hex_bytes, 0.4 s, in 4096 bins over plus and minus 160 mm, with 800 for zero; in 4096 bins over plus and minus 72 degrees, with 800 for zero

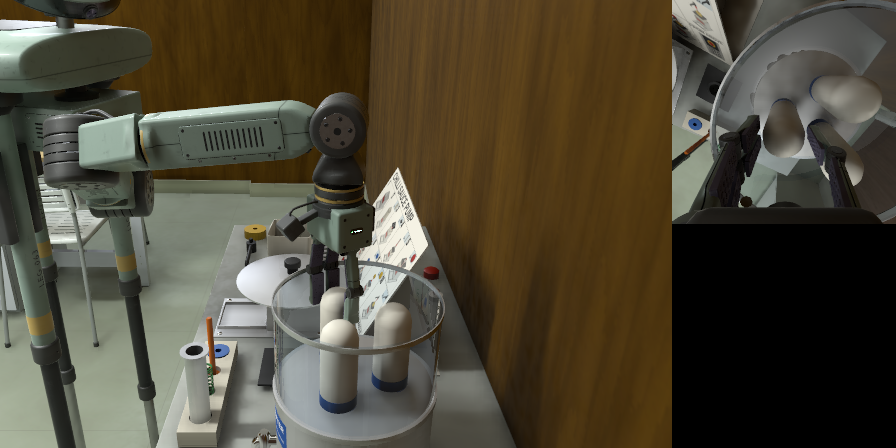R 9 411 693, 0 100 0, 51 -1 -86, 58. Base. Camera 670, 1 39 92, 100 -2 0

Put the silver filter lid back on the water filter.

8656B758D80D7FF721849800800800
